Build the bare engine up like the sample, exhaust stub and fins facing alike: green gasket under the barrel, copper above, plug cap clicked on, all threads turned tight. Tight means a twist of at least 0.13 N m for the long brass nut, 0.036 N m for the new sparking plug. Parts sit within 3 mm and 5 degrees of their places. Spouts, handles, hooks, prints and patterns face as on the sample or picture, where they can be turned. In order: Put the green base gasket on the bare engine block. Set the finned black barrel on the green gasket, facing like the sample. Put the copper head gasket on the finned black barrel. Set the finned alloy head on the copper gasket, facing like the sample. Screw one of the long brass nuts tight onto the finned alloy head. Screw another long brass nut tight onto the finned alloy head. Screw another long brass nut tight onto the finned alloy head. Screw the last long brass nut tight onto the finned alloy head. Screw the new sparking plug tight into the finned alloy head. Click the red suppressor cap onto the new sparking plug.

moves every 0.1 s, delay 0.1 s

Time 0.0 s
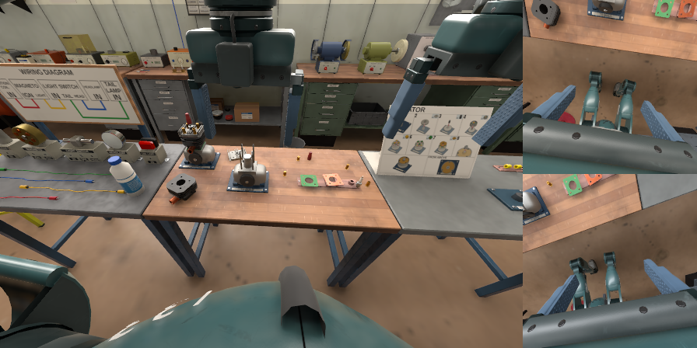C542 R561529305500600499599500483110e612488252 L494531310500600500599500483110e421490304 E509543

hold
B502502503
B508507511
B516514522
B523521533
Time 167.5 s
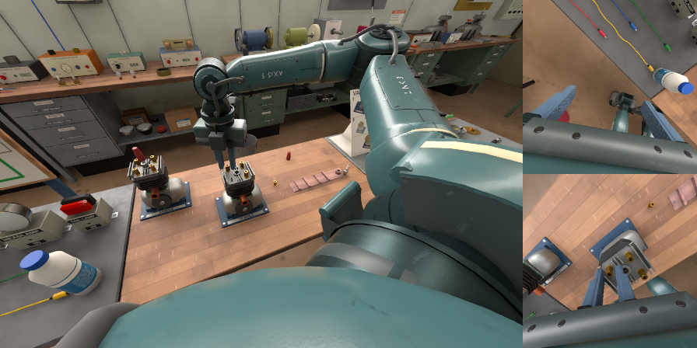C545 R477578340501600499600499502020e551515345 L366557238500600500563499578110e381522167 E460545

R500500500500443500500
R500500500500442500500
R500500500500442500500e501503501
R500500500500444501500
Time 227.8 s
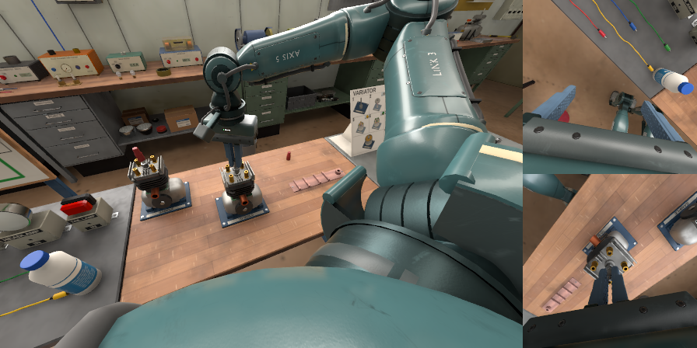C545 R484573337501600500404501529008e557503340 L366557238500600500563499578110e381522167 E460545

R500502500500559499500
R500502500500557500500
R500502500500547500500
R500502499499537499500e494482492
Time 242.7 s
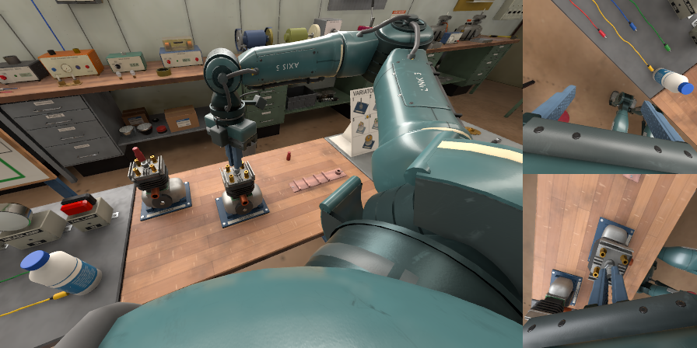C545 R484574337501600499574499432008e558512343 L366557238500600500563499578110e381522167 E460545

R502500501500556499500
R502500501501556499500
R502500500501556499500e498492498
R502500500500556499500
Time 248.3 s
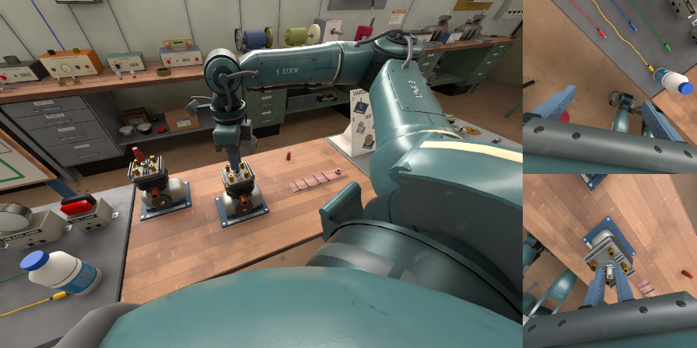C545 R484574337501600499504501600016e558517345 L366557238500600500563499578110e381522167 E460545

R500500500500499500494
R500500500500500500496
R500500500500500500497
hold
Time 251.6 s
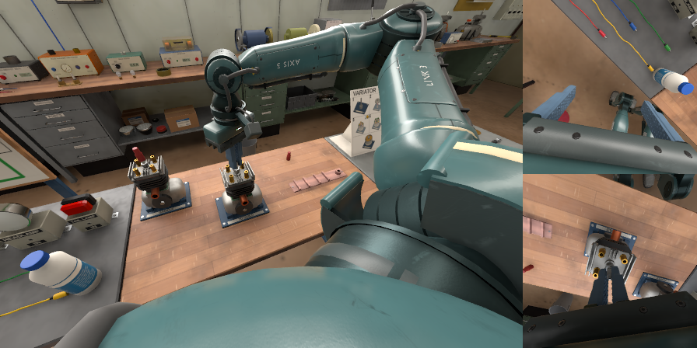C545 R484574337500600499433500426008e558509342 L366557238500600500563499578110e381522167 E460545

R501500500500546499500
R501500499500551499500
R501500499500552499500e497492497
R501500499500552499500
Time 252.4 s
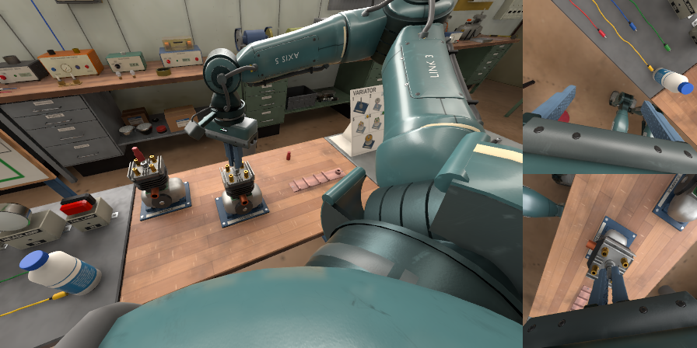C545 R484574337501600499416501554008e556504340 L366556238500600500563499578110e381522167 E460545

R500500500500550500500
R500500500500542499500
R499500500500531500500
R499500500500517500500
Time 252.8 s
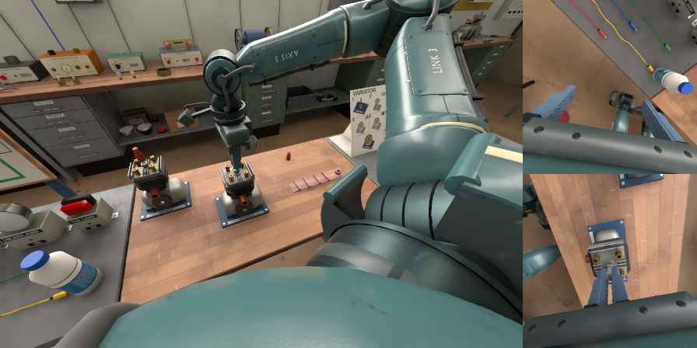C545 R484574337501600499465501594008e556501339 L366557238500600500563499578110e381522167 E460545

hold
hold
R499500500500497500514
R499500500500494500500
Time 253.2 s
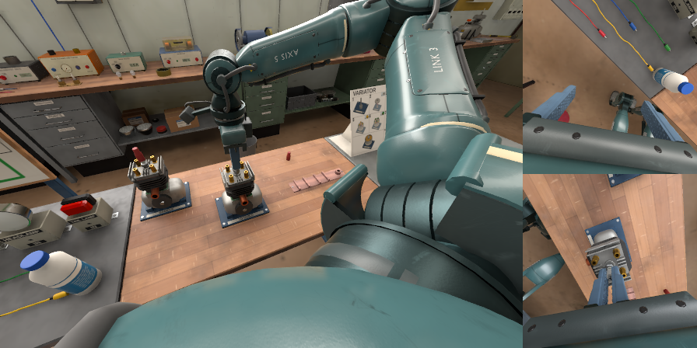C545 R484574337501600499475501597008e556501339 L366557238500600500563499578110e381522167 E460545

R500500500500485500500e500498499
R501500500500475500500
R500500500500461500500
R500500500499449500500
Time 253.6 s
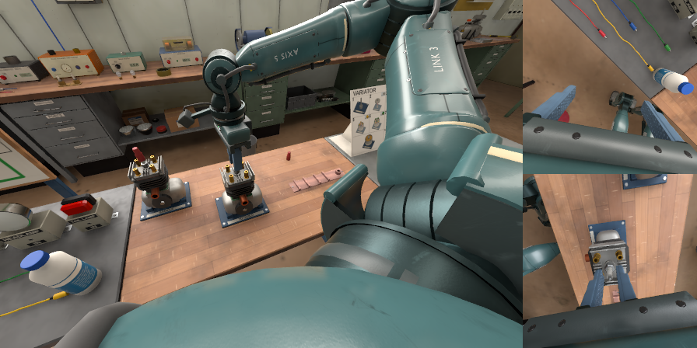C545 R484574337501600500450501587022e556500339 L366557238500600500563499578110e381522167 E460545

R500500501499443500500
R500500500500442500500e502507503
R500500500500442500500
R500500500500442500500
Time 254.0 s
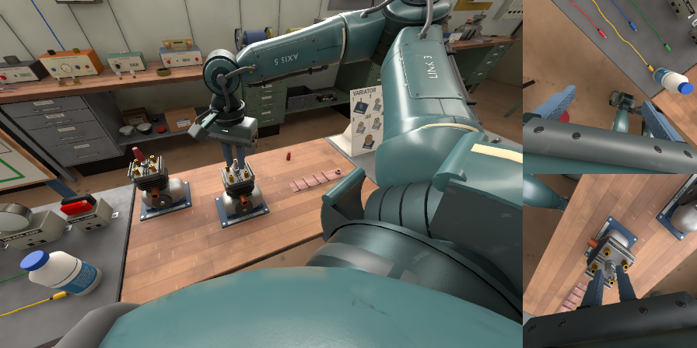C545 R484574337501600499403502523022e556504341 L366557238500600500563499578110e381522167 E460545

R500501501499443500500e502506502
R500500500499442501500
R500499499500443501500
R500500500500442500500e501505502
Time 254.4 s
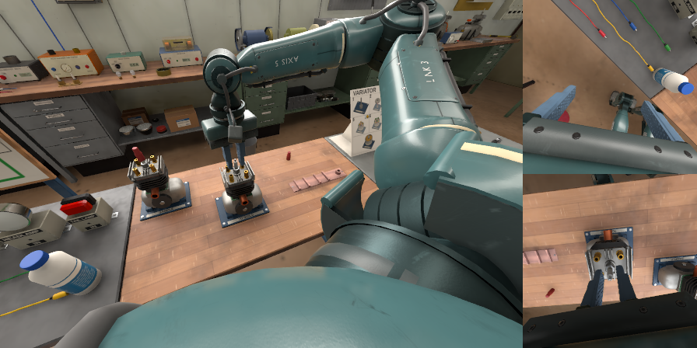C545 R484574337501600499417500444022e557507342 L366557238500600500563499578110e381522167 E460545

R500500500500442500500
R500500500500442500500
R500500500500442500500e501505502
R500501500499443500500
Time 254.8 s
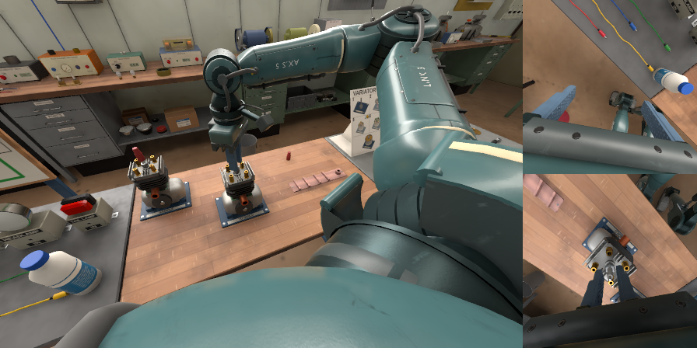C545 R484574337501600500486500401022e557510343 L366557238500600500563499578110e381522167 E460545

R500500500499443500500
R500500500499443500500e501504501
R500500500500442500500
R500500500500444501500
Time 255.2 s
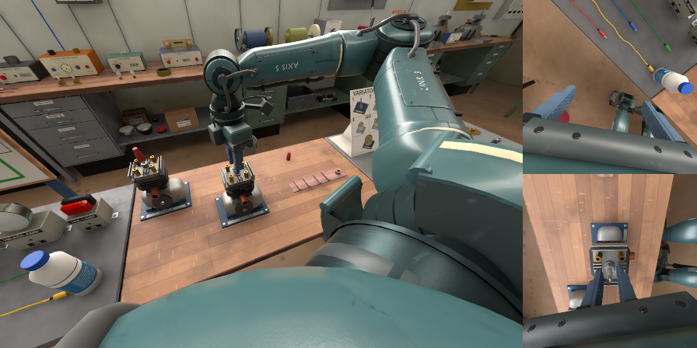C545 R484574337501600499563498422022e557512343 L366557238500600500563499578110e381522167 E460545

R500500500500454500500
R500500500500466500494e500500500
R499500500500481500500
R500500500500493500494
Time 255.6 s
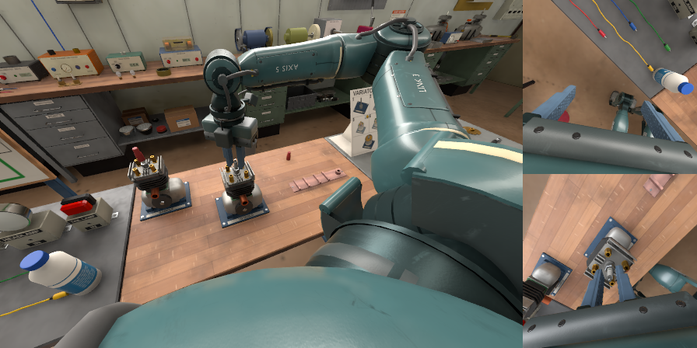C545 R484574337501600500596499471017e557513344 L366557238500600500563499578110e381522167 E460545

R500500500499499500494
hold
R500500500500500500497
hold
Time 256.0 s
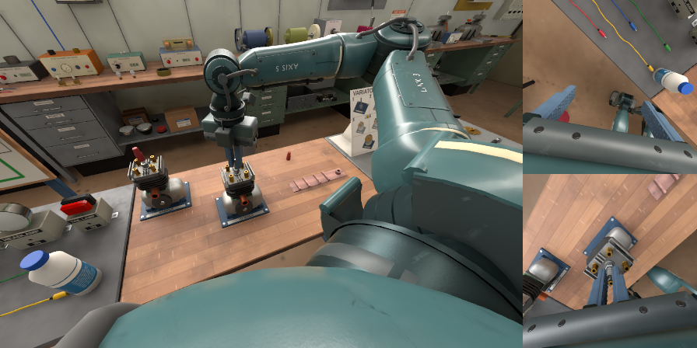C545 R484574337501600499597498474009e557513344 L366557238500600500563499578110e381522167 E460545

hold
R500500500500503500500
R500500500500515500497
R500500500500530500500
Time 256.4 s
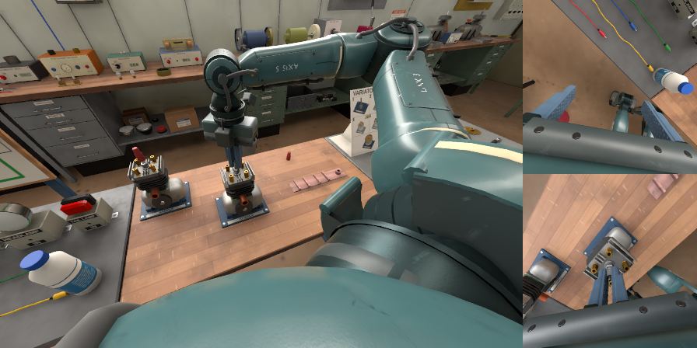C545 R484574337501600499596499471008e557513344 L366557238500600500563499578110e381522167 E460545

R500500500501544500500
R500500500501553500500e499493498
R500500500500557499500
R500500500500558499500
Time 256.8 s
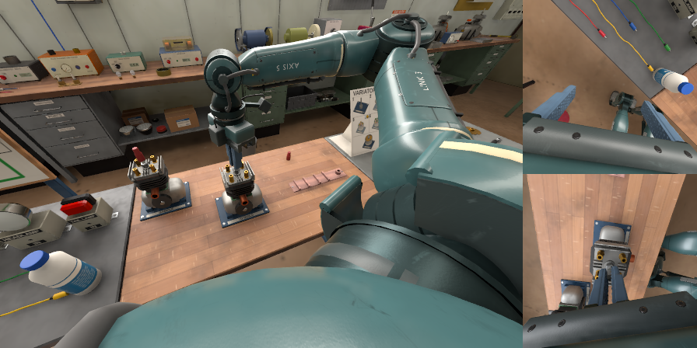C545 R484574337501600499558499419008e558512343 L366557238500600500563499578110e381522167 E460545

R500500500501558500500
R500500500501558500500e499493498
R500500500500559499500
R500500500500558499500
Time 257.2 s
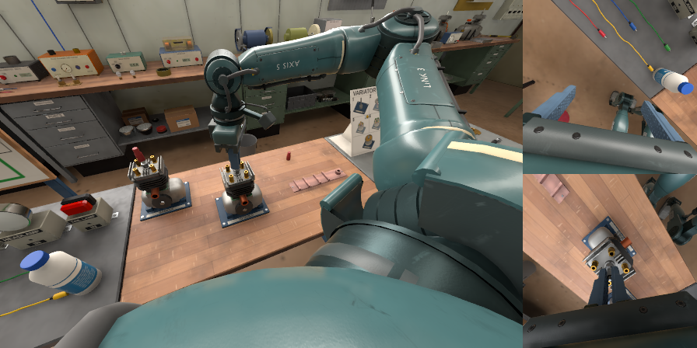C545 R484574337501600499479500402008e557510343 L366557238500600500563499578110e381522167 E460545

R500500500500558499500e499493498
R500500500500557499500
R500500501500550499500
R500500501500539499500
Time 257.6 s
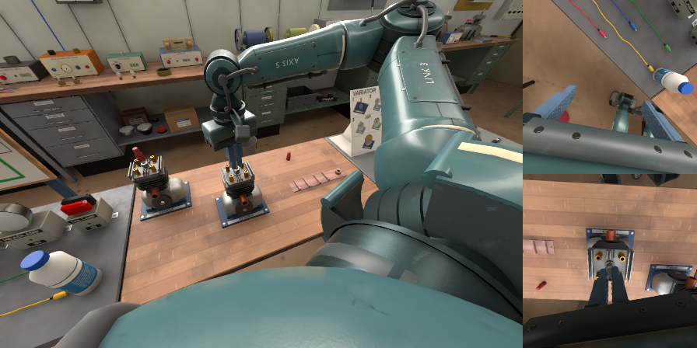C545 R484574337501600499414500449008e557508342 L366557238500600500563499578110e381522167 E460545

R500500501500523499500
hold
hold
hold
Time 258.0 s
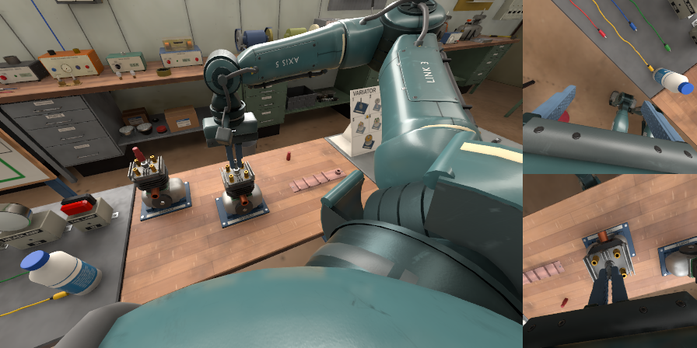C545 R484574337501600499403501475008e557507342 L366557238500600500563499578110e381522167 E460545

R500500501500510500500e499495498
R500500501500523500500
R500500501501538499500
R500500501501548499500
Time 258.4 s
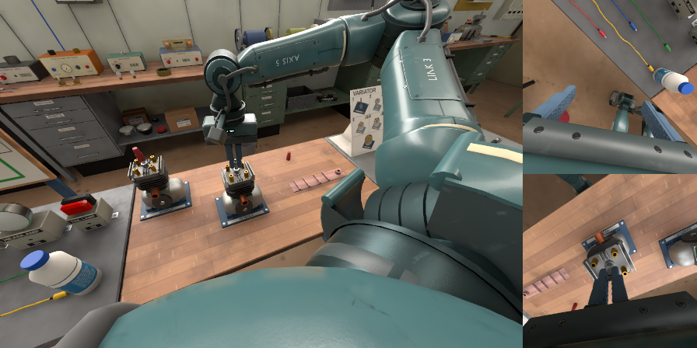C545 R484574337501600499400501497008e557506341 L366557238500600500563499578110e381522167 E460545

R500500501500552500500
R500500501500554500500e498490496
R500500501501555499500
R500500501501553499500
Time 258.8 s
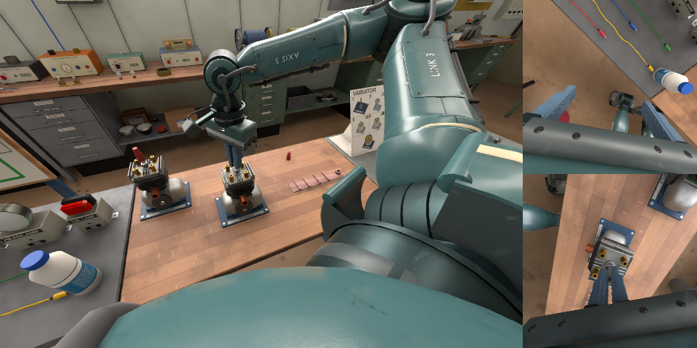C545 R484574337501600499425501566008e556503340 L366557238500600500563499578110e381522167 E460545

R500500501500544500500
R500500501500532500500
R500500500500517499500
hold
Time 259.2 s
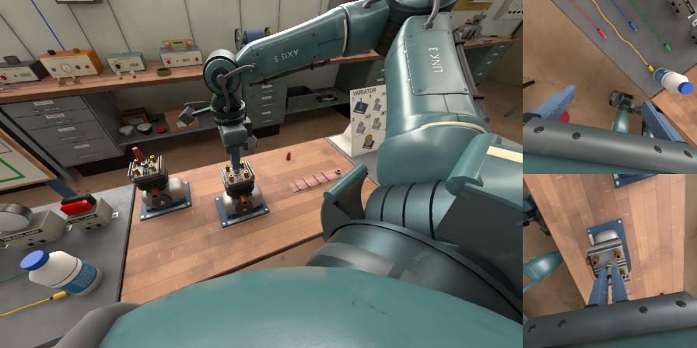C545 R484574337501600499472501596008e556501339 L366557238500600500563499578110e381522167 E460545

R500500500500501500500
hold
hold
R500500501500497500514
R500500501500494500500
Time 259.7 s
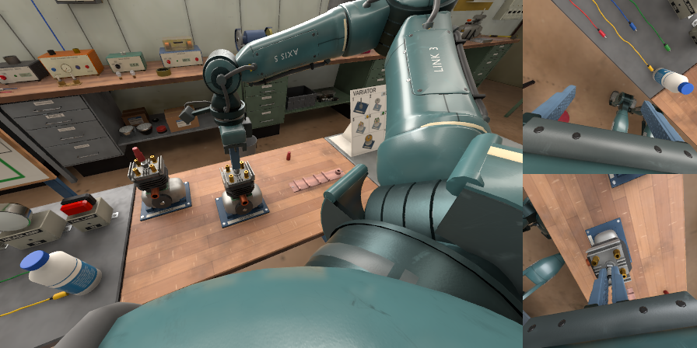C545 R484574337501600499474501597008e556500339 L366557238500600500563499578110e381522167 E460545

R500500500500486500500
R500500499500475500500
R501500500500460500500
R501500500500449500500e501505502
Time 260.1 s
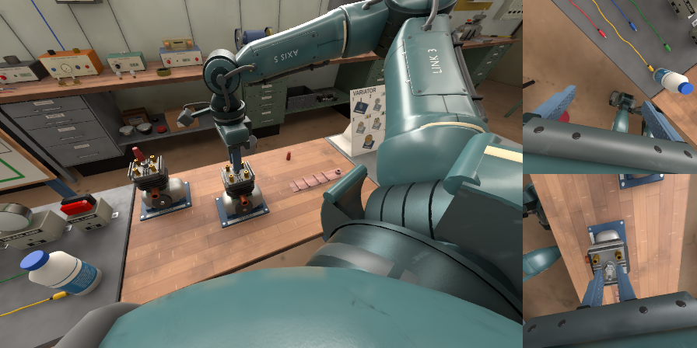C545 R484574337501600499455501589022e556501340 L366557238500600500563499578110e381522167 E460545

R500501500500444500500
R499500500500442500500
R500500500500442500500
R500500500500442500500e502506502
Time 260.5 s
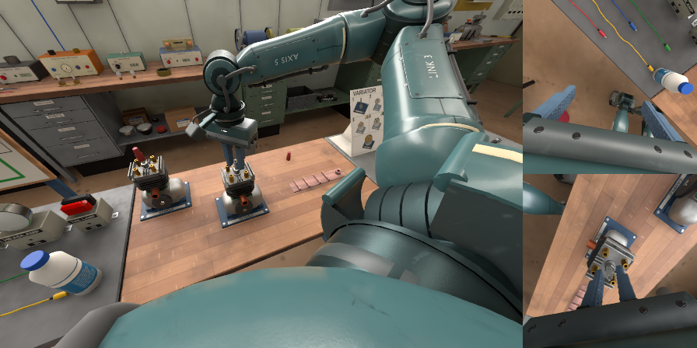C545 R484575337501600499405502532022e556505341 L366557238500600500563499578110e381522167 E460545

R500500500499442500500
R500500500499442500500
R500500500499443501500e502506502
R500500500500443501500
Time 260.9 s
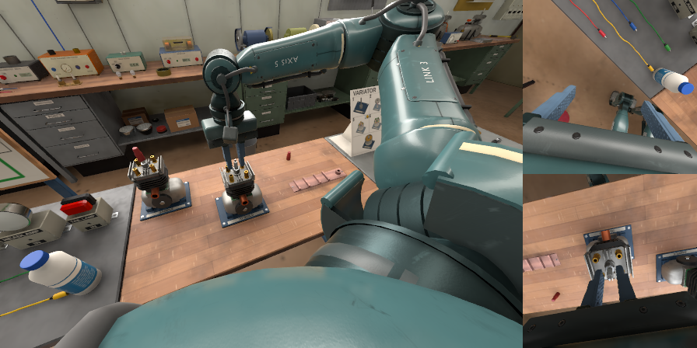C545 R484574337501600499412501452022e557508342 L366557238500600500563499578110e381522167 E460545

R500500500500442500500
R500501500500442500500e500504501
R500500500500442500500
R500500500500442500500
